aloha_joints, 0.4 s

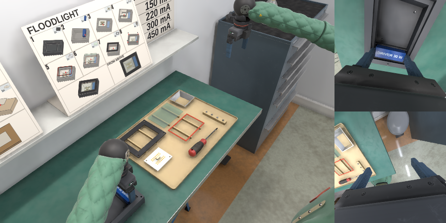R joints 106 59 -85 98 -79 107 -140, 759 -409 236, 0 0 -100, 0 -100 0, 110. L joints 93 70 -87 124 94 -95 151, 619 361 47, 0 1 -100, 99 12 0, 79. Torso joints 455. Camera 150 557 863, 56 -48 -68, -67 -75 -2
[1.622, 1.228, -1.512, 2.163, 1.635, -1.649, 2.631, 0.72, 1.853, 1.036, -1.484, 1.705, -1.382, 1.871, -2.438, 1.00, 0.455]

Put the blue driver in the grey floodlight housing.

[1.621, 1.229, -1.512, 2.164, 1.636, -1.649, 2.631, 0.86, 1.853, 1.036, -1.484, 1.705, -1.382, 1.871, -2.438, 1.00, 0.455]
